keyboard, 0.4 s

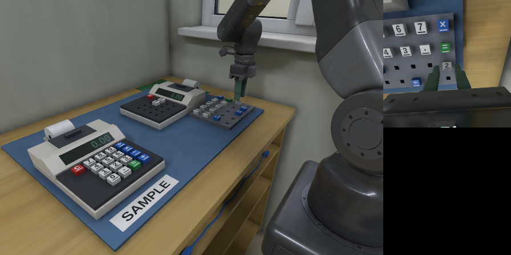R 182 320 794, 0 100 -1, 59 0 81, 30. Base. Camera 377, 1 50 86, 100 -1 0

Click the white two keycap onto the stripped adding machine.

> f3
